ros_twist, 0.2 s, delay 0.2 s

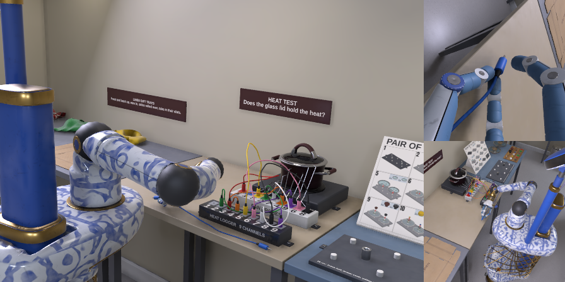R 325 -39 33, 15 80 -58, 91 13 41, 17, tips 0 -8 147, 29 16 150, -7 4 147. Base. Camera -832 -868 590, 84 48 -24, 50 -87 4

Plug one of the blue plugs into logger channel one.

twist: {linear: {x: 0.000, y: 0.000, z: 0.000}, angular: {x: 0.00, y: 0.00, z: 0.00}}
gripper: {position: 0.001}
thumb: {thumb_x: 0.000, thumb_y: 0.000, thumb_z: 0.000}
index: {index_x: -0.013, index_y: -0.009, index_z: -0.005}
middle: {middle_x: 0.000, middle_y: 0.000, middle_z: 0.000}
cmd_vel: {linear: {x: 0.000, y: 0.000}, angular: {z: 0.00}}
